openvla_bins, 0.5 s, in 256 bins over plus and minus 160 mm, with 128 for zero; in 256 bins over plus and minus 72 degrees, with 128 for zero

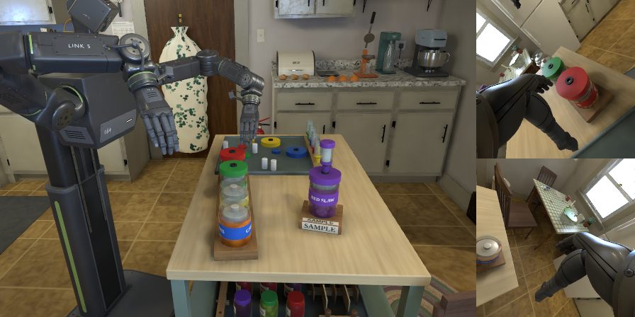R -161 -38 762, 3 92 40, 55 32 -77, 81, tips 13 -10 103, 18 89 104, 3 90 105, -11 90 102, -24 88 86. L 28 -74 1242, 2 92 39, 15 -39 91, 81, tips 12 19 99, 18 -97 99, 3 -98 101, -11 -98 98, -24 -95 80. Base. Camera 1447, -2 -92 -39

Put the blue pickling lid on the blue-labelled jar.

128 128 128 128 128 128 255 128 128 128 128 128 128 128 128 128 128 128 128 128 128 128 151 125 153 128 95 114 255 128 128 128 128 128 128 128 128 128 128 128 128 128 128 128 128 128 128
